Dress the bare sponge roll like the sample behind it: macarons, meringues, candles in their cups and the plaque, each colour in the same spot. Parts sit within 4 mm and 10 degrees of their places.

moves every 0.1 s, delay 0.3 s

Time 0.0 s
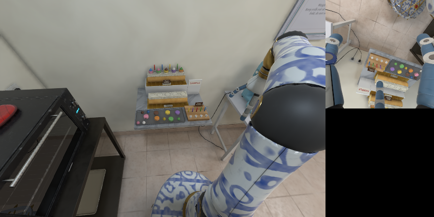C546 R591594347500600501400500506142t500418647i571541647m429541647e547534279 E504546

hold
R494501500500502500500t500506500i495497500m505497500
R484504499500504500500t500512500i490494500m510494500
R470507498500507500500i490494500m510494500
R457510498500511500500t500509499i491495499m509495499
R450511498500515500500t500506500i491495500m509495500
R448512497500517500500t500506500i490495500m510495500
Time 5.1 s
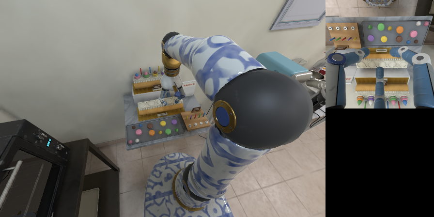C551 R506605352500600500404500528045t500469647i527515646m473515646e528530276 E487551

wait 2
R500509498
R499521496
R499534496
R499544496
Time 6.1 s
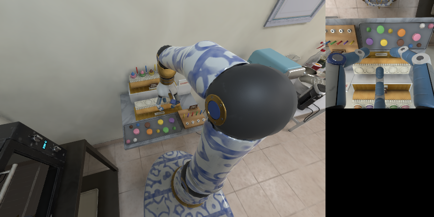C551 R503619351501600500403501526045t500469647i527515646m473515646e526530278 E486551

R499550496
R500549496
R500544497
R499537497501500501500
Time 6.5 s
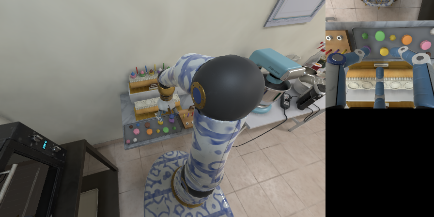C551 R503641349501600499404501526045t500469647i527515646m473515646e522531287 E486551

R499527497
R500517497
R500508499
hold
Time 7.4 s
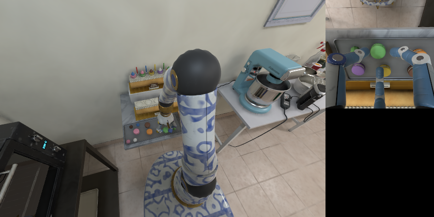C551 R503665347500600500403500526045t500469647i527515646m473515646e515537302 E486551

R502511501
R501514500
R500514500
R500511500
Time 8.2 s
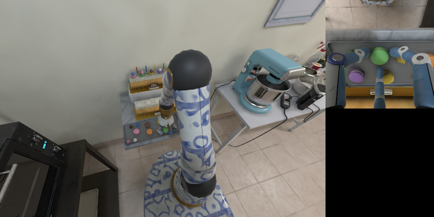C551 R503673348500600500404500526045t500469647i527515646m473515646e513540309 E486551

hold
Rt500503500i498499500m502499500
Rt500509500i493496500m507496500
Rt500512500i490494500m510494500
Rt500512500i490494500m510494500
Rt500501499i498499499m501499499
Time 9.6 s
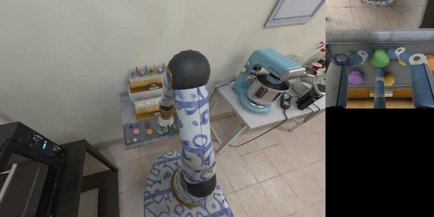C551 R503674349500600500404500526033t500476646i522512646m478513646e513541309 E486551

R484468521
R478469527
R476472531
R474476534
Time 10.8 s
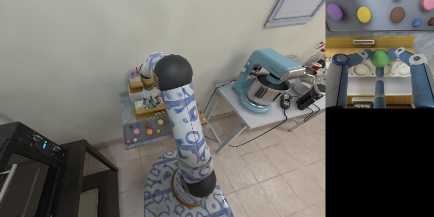C551 R479648380500600499403500526033t500476646i522512646m478513646e505545314 E486551

hold
hold
hold
hold
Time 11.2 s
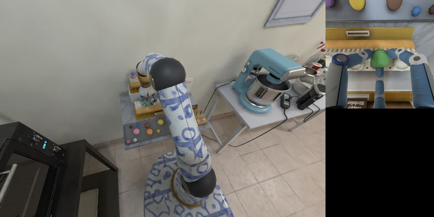C551 R475649385500600500403500526033t500476646i522512646m478513646e502550319 E486551

R499500508
R498500517
R497502519
R498504516
R499506509
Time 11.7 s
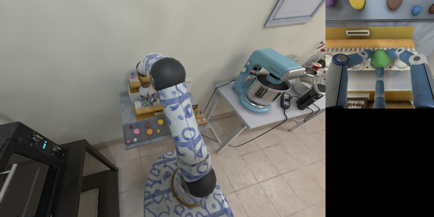C551 R474649386500600500403500526033t500476646i522512646m478513646e502550319 E486551

R500508504
R500507501
R500506500
hold
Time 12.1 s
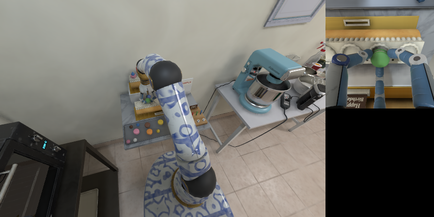C551 R473651393500600500403500526033t500476646i522512646m478513646e501556325 E486551

hold
hold
Rt500503499i497498499m503498499
Rt500501500i499499500m501499500
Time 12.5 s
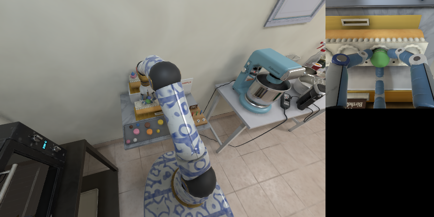C551 R473653393500600500403500526033t500476646i522512646m478513646e500556325 E486551

R500500500t500499500i501500500m499500500
Rt500498500i501501500m499501500
Rt500498500i502501500m498501500
Rt500498500i502502500m498502500
Rt500497500i503502500m497502500
Ri503502500m497502500
Ri502501500
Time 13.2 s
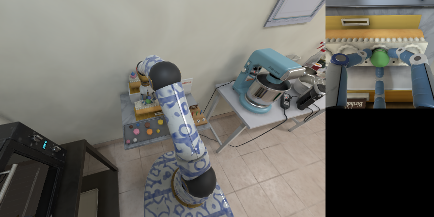C551 R473653393500600500403500526037t500474647i523513646m477513646e500556325 E486551

Rt500498500
hold
hold
hold
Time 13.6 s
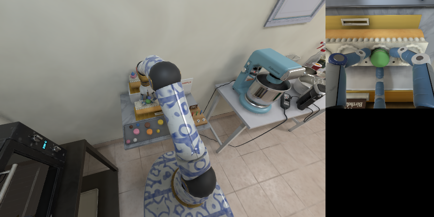C551 R473654393500600500403500526044t500471647i526515646m474515646e500556325 E486551

R500490500
R500480498m500500501
R496479489
R491485478
R486499465
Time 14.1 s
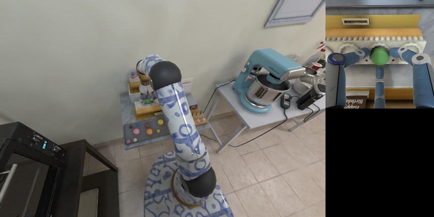C551 R473650393500600500403500526045t500470647i526515646m473515646e501555324 E486551

R483513456
R482521453
R482524454
R483525455
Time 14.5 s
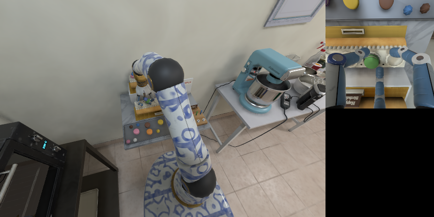C551 R468649379500600501403500526045t500470647i526515646m473515647e500548315 E486551

R483525455
R484522457
R486518462
R490511472
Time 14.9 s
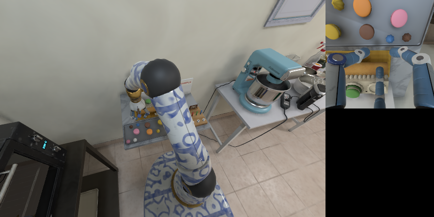C551 R461658362500600500403500526045t500470647i526515646m473515647e498546310 E486551

R493506481
R496502491
hold
R500500500
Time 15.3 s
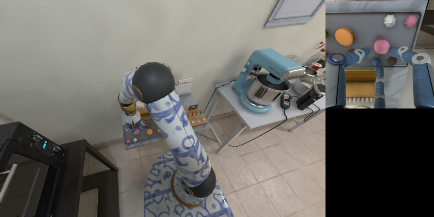C551 R456665347500600500404500526045t500470647i526515646m473515647e494545305 E486551

hold
R500501500
R501505500
R501509499
R501514499
R501516499
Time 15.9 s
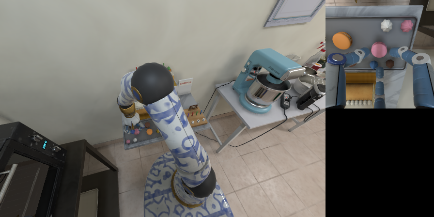C551 R455666346500600500403500526045t500470647i526515646m473515647e493545304 E486551

R501512500
R500508500
hold
hold
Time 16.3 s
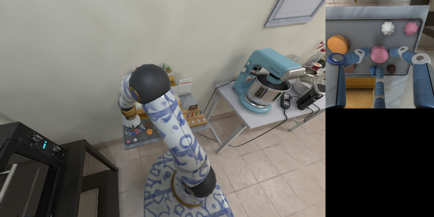C551 R456671345500600500403500526045t500470647i526515646m473515647e491547306 E486551

hold
Rt500503500i499499501m503498500
Rt500508500i494496501m508495500
Rt500512500i490495500m511494499
Rt500512500i489494500m511494500
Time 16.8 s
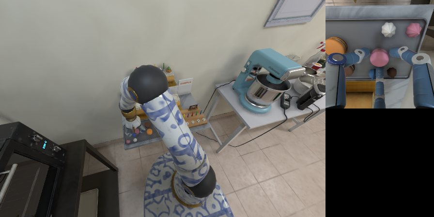C551 R456673345500600500403500526045t500470647i526515646m473515647e490548307 E486551

Rt500501499i497499498m503498498
Rt500502497i495496496m506496496
hold
Ri495497497
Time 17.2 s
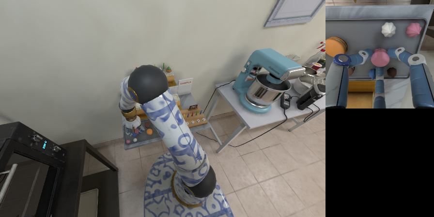C551 R456673345500600500403500526033t500477648i522513648m479513648e490548307 E486551

Rm505498498
hold
hold
R501491502
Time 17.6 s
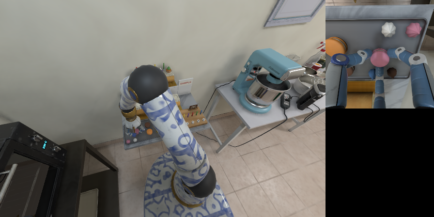C551 R456673345500600500403500526033t500475646i522512646m479512646e490548307 E486551

R501482506
R502473516
R503469526
R504468534
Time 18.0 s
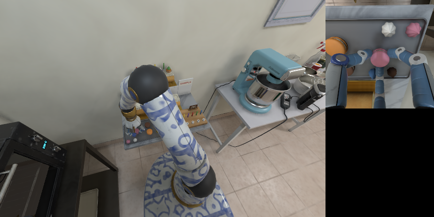C551 R456672346500600500403500526033t500475646i522512646m479512646e491548307 E486551

R504470538e504502507
R504474542t500504499i495498499m504497498
R505478542
R505484539
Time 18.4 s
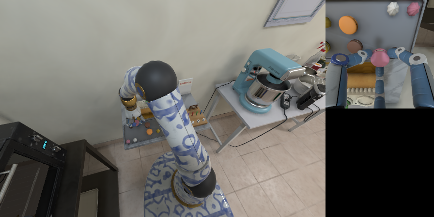C551 R457659356500600500403500526033t500475646i522512646m479512646e496545307 E486551

R504491534500501500500
R502497525
R502500516
R501500507
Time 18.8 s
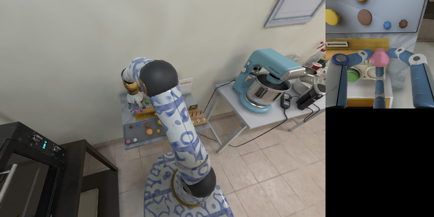C551 R459650373500600500403500526033t500475646i522512647m479512646e496549313 E486551

hold
R500500500
hold
R500500501
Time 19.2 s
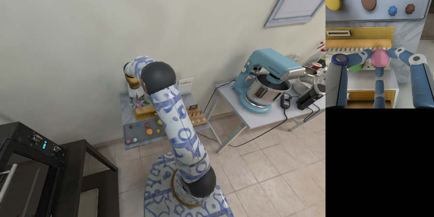C551 R460649381500600499404500527033t500475646i522513647m479512646e496552318 E486551

R498500508
R497500515
R496502517
R496505515
R498507509
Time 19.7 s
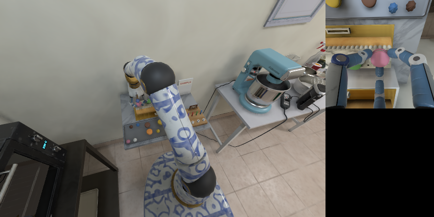C551 R459649384500600500404500527033t500475646i522513647m479512646e496553319 E486551

R499509504
R500508501
R500506500
hold
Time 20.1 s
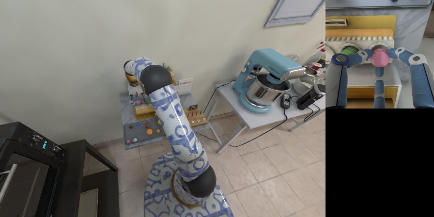C551 R458651389500600499404500527033t500476646i522513647m479512646e494558323 E486551

hold
hold
Rt500502499i498498499m502498499
R500501500t500501500i500500501m501500500
Rt500499500i501501500m499501500
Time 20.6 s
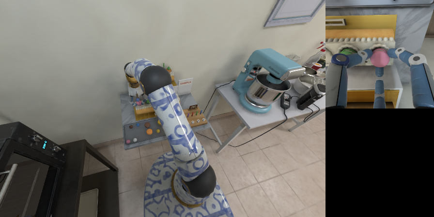C551 R458653389500600500404500527033t500475646i522512647m478512646e494559324 E486551

Rt500498500i502501500m498501500
Rt500498500i503502500m498501500
Rt500497500i503502500m497502500
Rt500497500i504503500m496503500
Ri504503500m496503500
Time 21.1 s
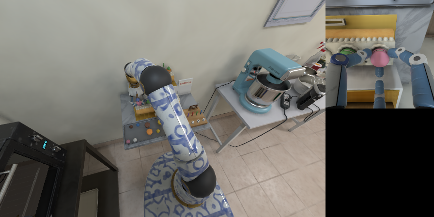C551 R458653389500600500404500527036t500474646i523513646m477512646e494559324 E486551

Ri504502501m496502501
Rt500499500i501501500m499501500
hold
Ri499499500
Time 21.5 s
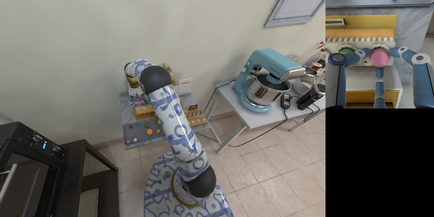C551 R458654389500600500404500527044t500470646i527515646m474515646e494559324 E486551

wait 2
R501490500
R502480499
R508475494
R517478488
R529491480
R537504474
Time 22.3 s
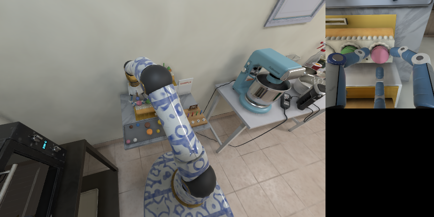C551 R458650389500600500404500527045t500470647i527515647m473515646e494557323 E486551

R540514472
R540521472
R537526474
R536528475
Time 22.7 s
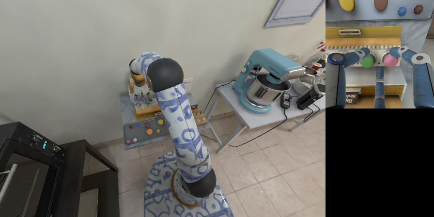C551 R469645381499600500404499527045t500470647i527515647m473515646e502548315 E486551

R531527478
R525525482
R518520487
R512513492
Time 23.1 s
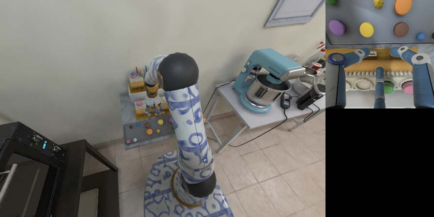C551 R488658368500600500404499527045t500470647i527515647m473515646e509542311 E486551

R506506496
hold
hold
hold
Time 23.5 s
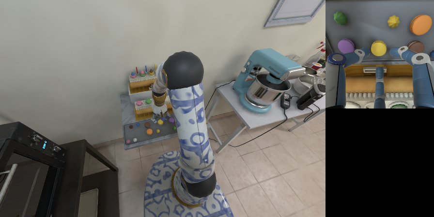C551 R494665364500600500404500527045t500470647i527515647m473515646e511543312 E486551

R499505500500499500500
R499510500
R500514500
R500516500
R500513500
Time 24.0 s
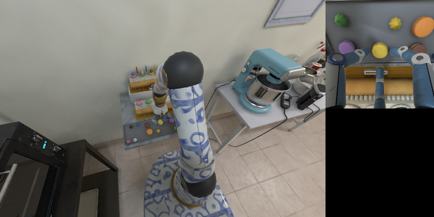C551 R495666364500600500404500526045t500470647i527515647m473515646e510543313 E486551

R500508500
R500503500
R500501500
hold
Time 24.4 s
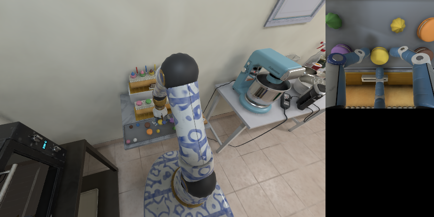C551 R494672364500600500403500526045t500470647i527515647m473515646e509546316 E486551

hold
Rt500503500i497499500m501499500
Rt500508500i492496500m506496500
Rt500512500i489494500m509495500
Rt500512500i489494500m510495500
Rt500501499i498499499m507496500
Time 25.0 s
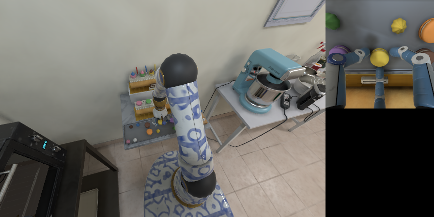C551 R494673364500600500403500526044t500470646i526515647m473515646e509546317 E486551

Rt500504498i494496497m504498498
Rt500505497i493495496m505497497
Rt500505498i494496497m502499498
Rt500504498
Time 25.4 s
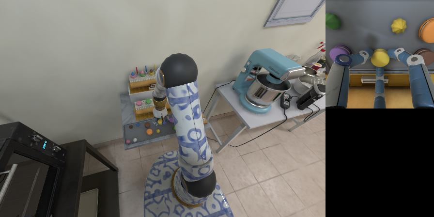C551 R494673364500600500403500526033t500477648i521513649m478513648e509546317 E486551

hold
hold
R500490502
R499479505e500492489
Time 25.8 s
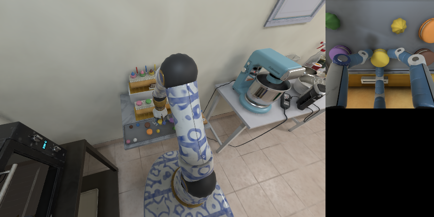C551 R494673364500600500403500526033t500476647i521513647m478513647e509546317 E486551

R498469514m504498498
R496464524
R496463532i495495497
R495466536t500505498i494495497m505498498
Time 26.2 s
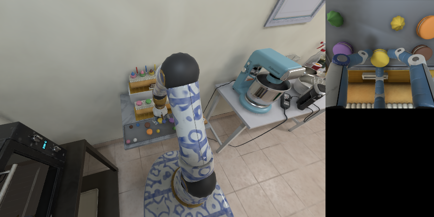C551 R494668365500600500403500526033t500476647i521513647m478513647e509544314 E486551

R495474536
R495482533
R496491526
R497498518
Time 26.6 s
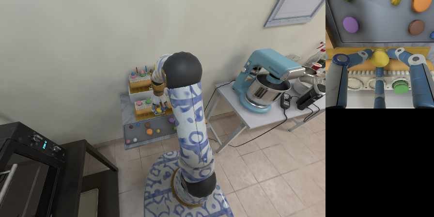C551 R492654377500600500403500526033t500476647i521513647m478512646e510544314 E486551

R499501509
hold
hold
hold
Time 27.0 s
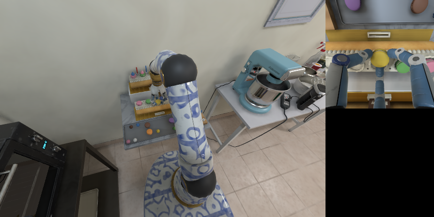C551 R491649388500600499403500526033t500476646i521513647m478513646e509548320 E486551

R498499508
R496499516
R496502519
R497505516
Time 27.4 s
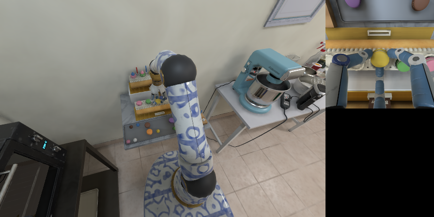C551 R491649389500600500403500526033t500476646i521513647m478513646e509549320 E486551

R498507510
R499508504
R500508500
R501506500m504497499
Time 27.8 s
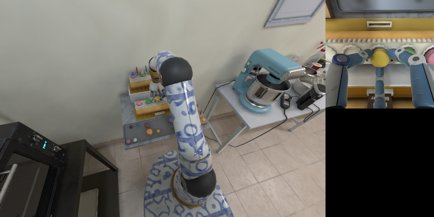C551 R489650396500600499403500526033t500476646i521513647m478513646e508553325 E486551

R501503500
hold
hold
hold
